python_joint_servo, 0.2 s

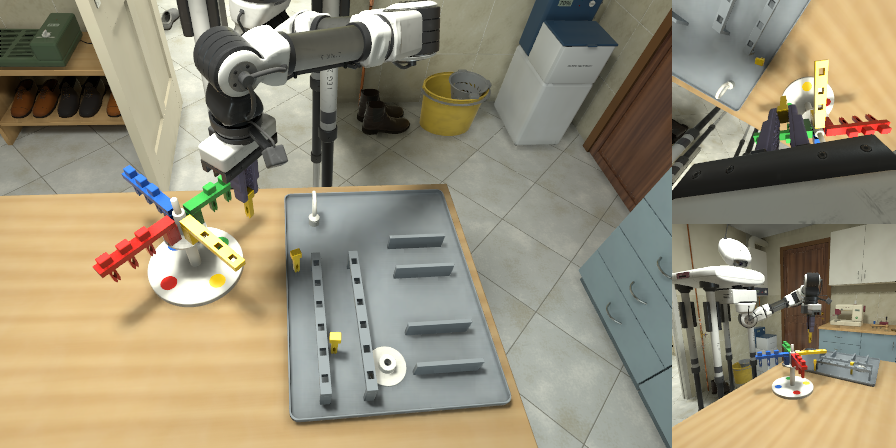R joints -55 109 73 108 65 99 71, 672 -32 252, -1 -1 -100, 77 -64 0, 14. Torso joints 659. Base. Camera 1158 36 761, -62 11 -78, 10 99 5
arm.servo_j([-0.954, 1.903, 1.280, 1.891, 1.139, 1.721, 1.244])
arm.gripper.move(0.014)
torso.move(0.659)
base.move(0.000, 0.000, 0.000)

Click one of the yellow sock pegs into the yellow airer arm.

arm.servo_j([-0.800, 1.907, 1.284, 1.803, 1.152, 1.748, 1.254])
arm.gripper.move(0.000)
torso.move(0.657)
